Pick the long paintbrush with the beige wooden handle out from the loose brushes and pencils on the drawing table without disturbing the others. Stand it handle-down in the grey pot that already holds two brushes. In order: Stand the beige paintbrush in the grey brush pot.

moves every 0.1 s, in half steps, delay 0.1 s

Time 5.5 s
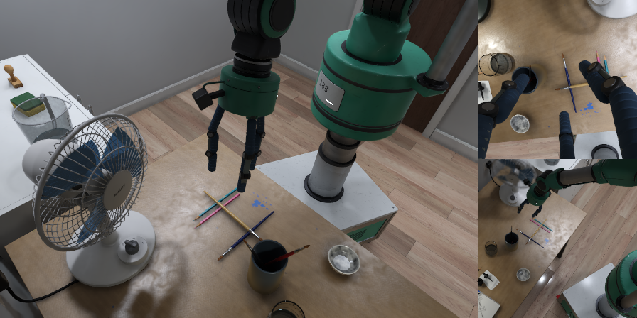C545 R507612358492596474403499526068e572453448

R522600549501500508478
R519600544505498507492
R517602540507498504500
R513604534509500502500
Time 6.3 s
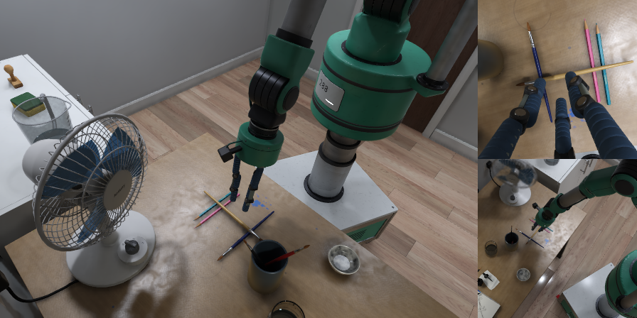C545 R514655373487598482403491524033e562469435

R499518502
R500506500
hold
hold
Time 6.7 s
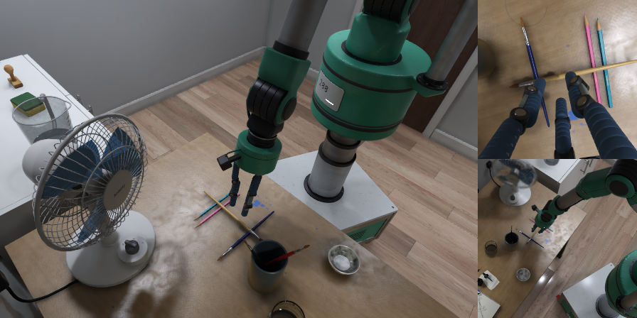C545 R514659373487598484403491524033e560473431

R500502500
R501512498
R498528496502500501500
R495544493
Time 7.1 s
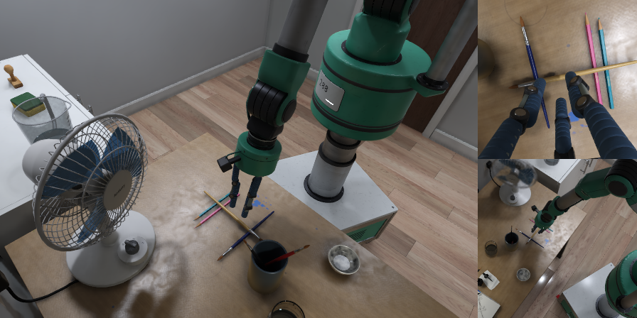C545 R514661373487598484403491524033e559474431

R494552492
R495546493
R495530493
R497518497
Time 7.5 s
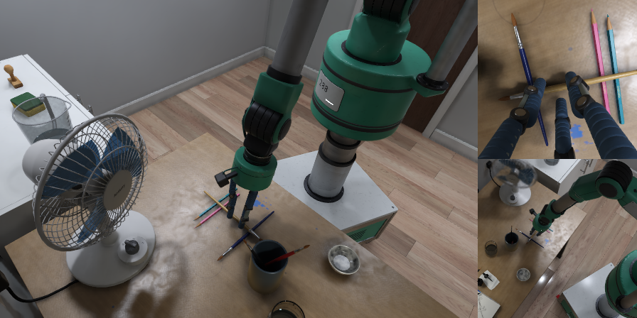C545 R512671371487598485403490524033e556482425

R498510499
hold
R500500500
hold
R500500500500500500466
hold
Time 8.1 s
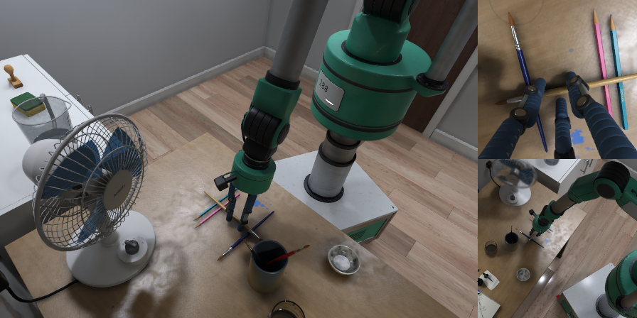C545 R512673371486598485403490524033e555484424

hold
R500498500
hold
hold
hold
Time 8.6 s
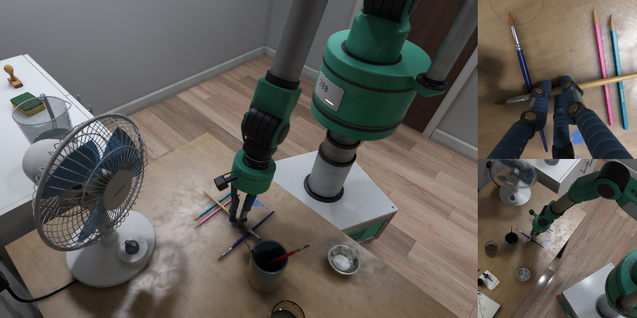C545 R512673371486598485403490524016e555484424

hold
R500494500
R501486498
R505468497498500499500
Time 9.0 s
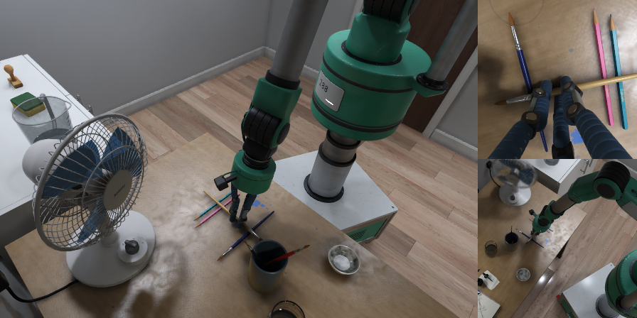C545 R512672371486598485403490524015e555484424

R509452492495498496500
R515448489491498495500
R517454483488500493500
R518456481488500490500
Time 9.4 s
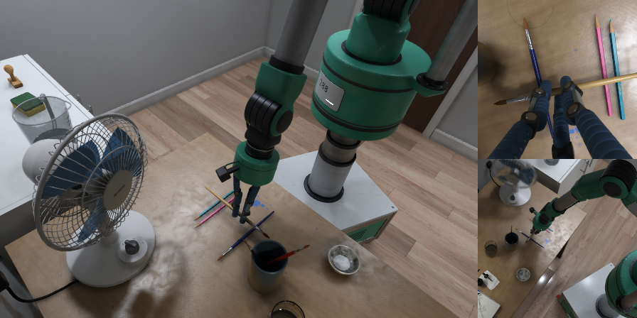C545 R514664369488597481403493523016e558477428

R519456480485498487500
R522456479480498486500
R525452476476498485500
R533444470471498482500e523494557
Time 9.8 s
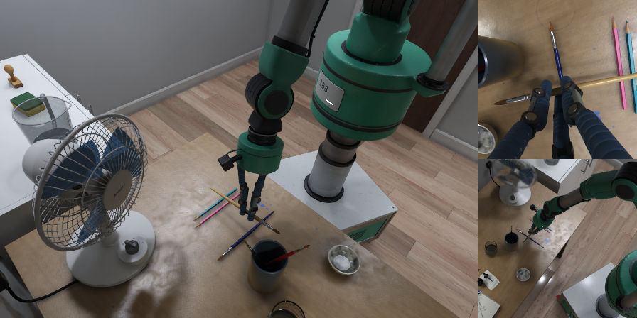C545 R518654365496595469403503523016e564475439

R539436462468498479500
R540432458467498478500
R541432459467498478500
R543436460465498476500
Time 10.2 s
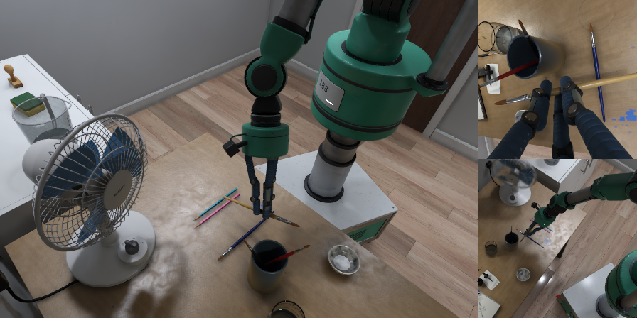C545 R526641357509586449404521519016e570474451

R543440460465496476500
R542442462465498476500
R540446460465498476500
R539448462467498478500
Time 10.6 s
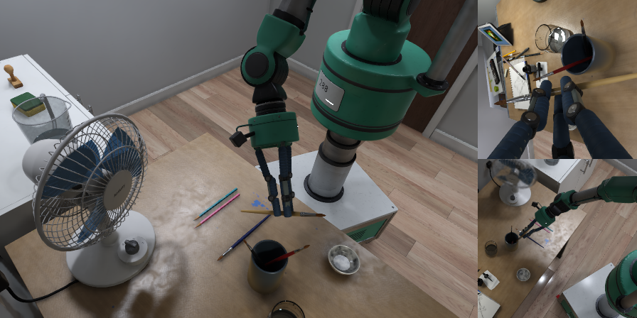C545 R535627348522568430409540510016e573477457

R535454467467496478500
R534462471465496476500
R527468476467498478500
R520476482471498482500
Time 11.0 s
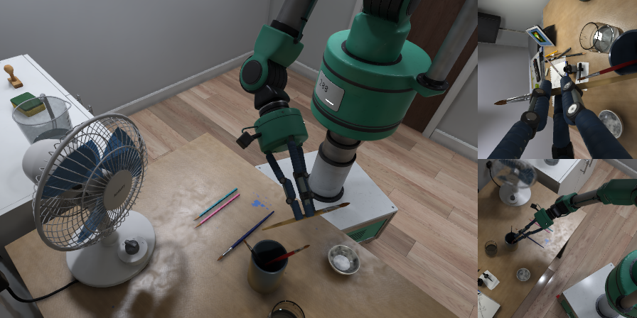C545 R543617340532544416416554496016e572482457

R515486489479498485500
R508492494485500490500
R506498499492500494500
R503500500495500496500
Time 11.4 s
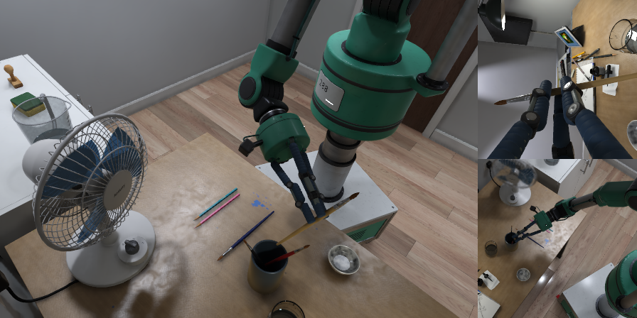C545 R546613336536526410422561486016e569488454

hold
hold
hold
R499510502
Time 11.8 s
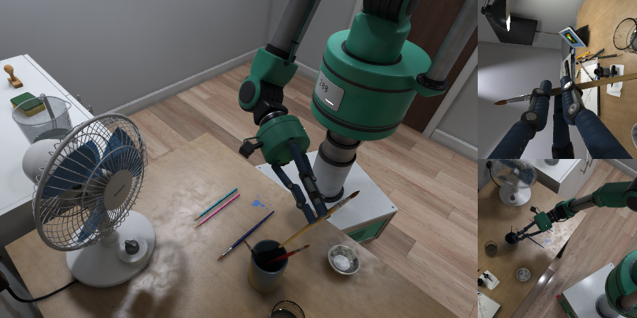C545 R546613336537523410423562485016e568489454

R496520502
R490538502503500500500
R486552504
R482560503
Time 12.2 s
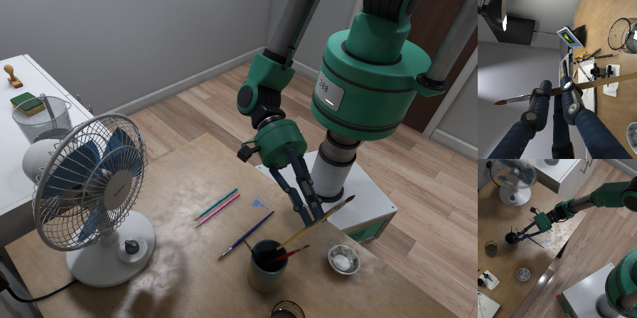C545 R545618337537524410423562485016e566492452

R482562503
R479562504
R478560505
R481552505
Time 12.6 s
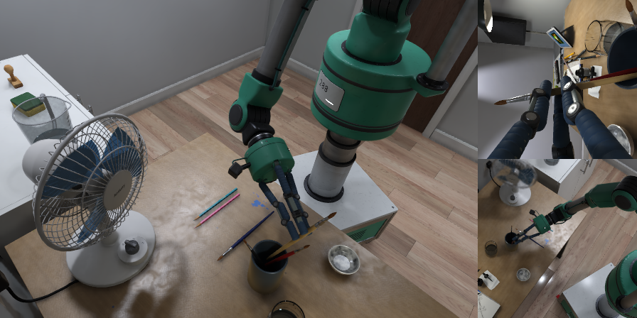C545 R541631337537524410423562485016e559502447

R485542503
R487532503
R490522502
R493514502
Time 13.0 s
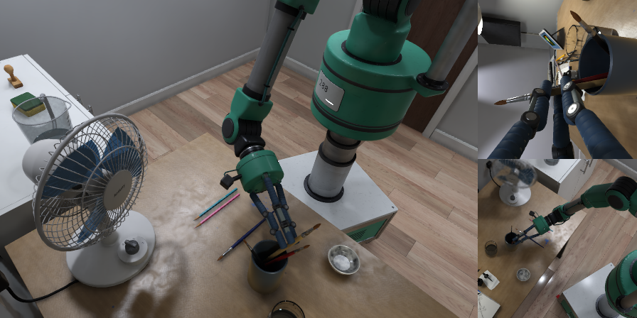C545 R537641338537524410423562485016e553510445

R496508502
hold
hold
R500500500502500501516
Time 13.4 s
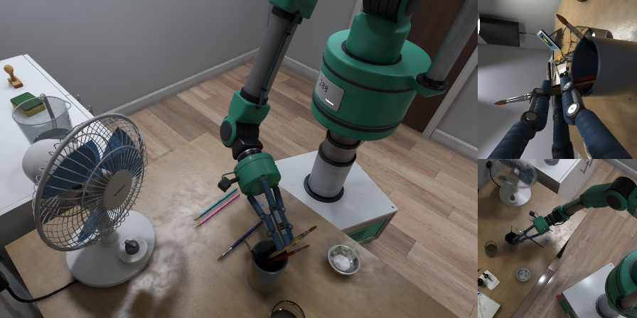C545 R536643339537524410423562485016e552512444

Re514510511
Re514512511
hold
hold
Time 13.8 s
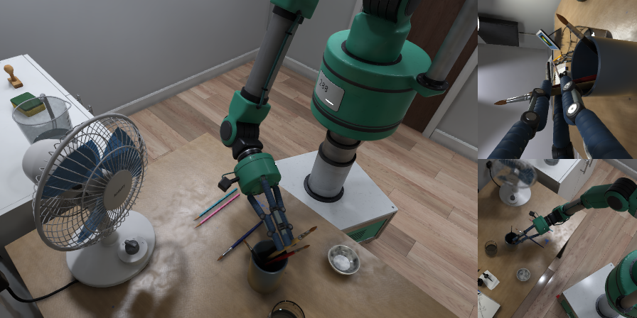C545 R536643339537525410423562485019e553512445

hold
hold
R496498505
R494494513
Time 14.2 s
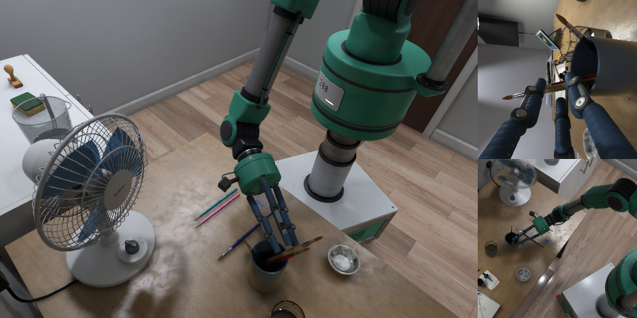C545 R536643338537525410423562485032e554512446

R488488527
R484480539500500500513
R478470552e500476538
R475458559498500499540
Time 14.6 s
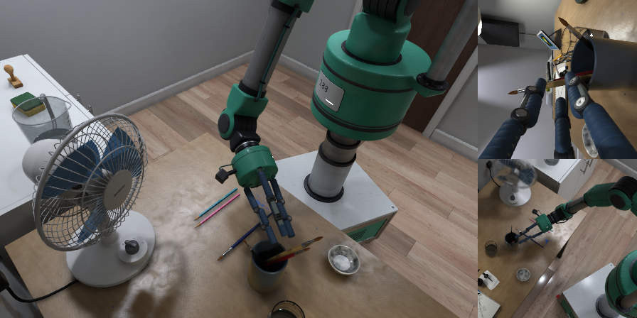C545 R534641344536525410423562486032e553510449

R476446561498498499540
R477440553500498500540
R480440546500498500539
R485446537
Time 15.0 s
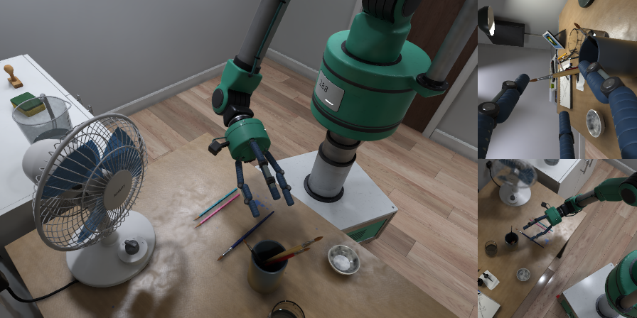C545 R528630357536525410423562486087e554501459

R490462525
R494476513500500500500
R498490506
hold
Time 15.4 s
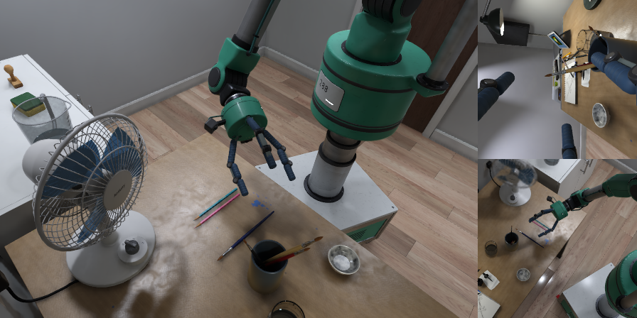C545 R526622363536525410423562486115e556494465

R498498499
hold
hold
hold
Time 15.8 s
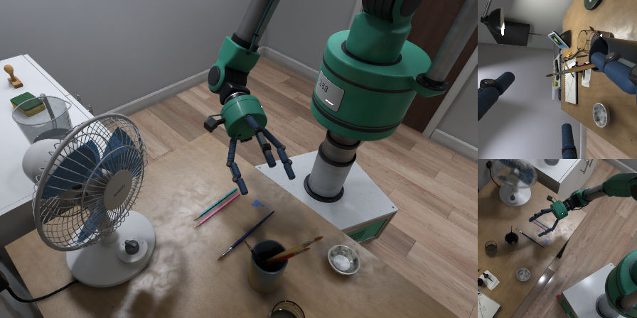C545 R526621363536525410423562486115e556494465

hold
hold
hold
hold
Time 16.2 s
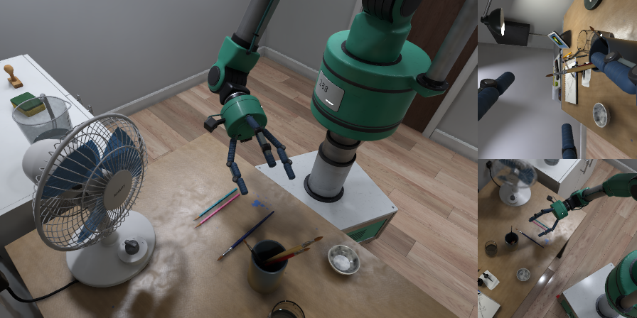C545 R526621363537525410423562485115e556494465

hold
hold
